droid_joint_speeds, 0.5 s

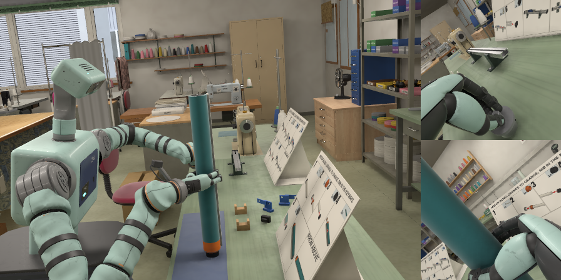R joints 29 43 -15 137 45 -47 125, 466 -74 252, 19 98 -3, 98 -19 0, 43, tips 13 10 104, 18 65 105, 4 66 106. L joints 20 88 -26 112 62 -97 148, 467 527 42, 26 9 -96, -26 -95 -16, 4, tips 13 -31 104, 19 -47 106, 4 -47 105. Torso joints 202. Base. Camera 510 -1244 599, -2 98 -21, 100 0 -8

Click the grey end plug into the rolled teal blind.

[0.00, 0.00, 0.00, 0.00, 0.00, 0.00, 0.00, 0.64, 0.000, 0.000, 0.000, 0.000, 0.000, 0.000, 0.000, 0.000, 0.000, -0.17, 0.26, 0.12, 0.10, -0.05, 0.44, -0.30, 1.00, 0.000, -0.002, -0.002, 0.000, 0.000, 0.000, 0.000, 0.002, 0.000, 0.000, 0.000, 0.000, 0.000]
